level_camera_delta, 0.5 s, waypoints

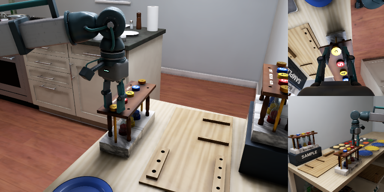R -81 319 608, -1 100 -1, -83 0 56, 35. Base. Camera 488, 1 43 90, 100 -1 0

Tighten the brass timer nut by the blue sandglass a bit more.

R508464522501464499500 B500500500
